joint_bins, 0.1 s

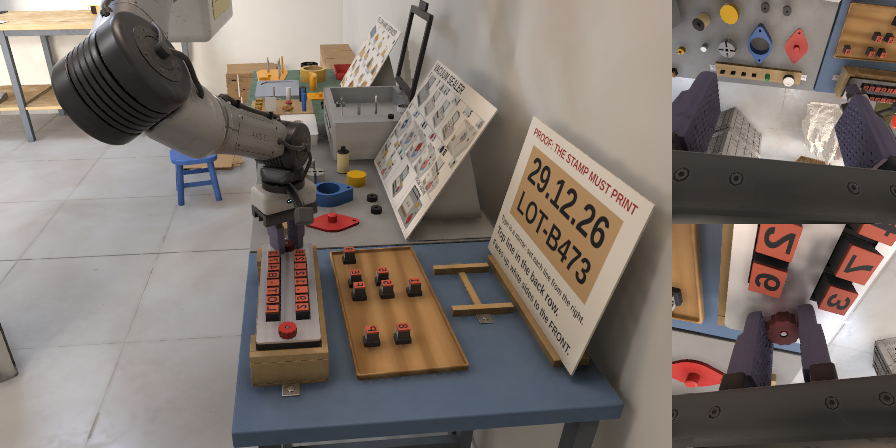R joints 14 76 -70 133 38 -65 125, 214 -339 82, 0 0 -100, -86 -52 0, 24. L joints 97 8 -82 97 98 -98 90, 444 -62 458, 0 0 -100, 0 -100 0, 94. Torso joints 391. Base. Camera 274 -1141 546, 3 88 -48, 100 -3 0

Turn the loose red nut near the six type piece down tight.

127 128 129 128 128 128 136 0 128 128 128 128 128 128 128 255 128 128 128 128
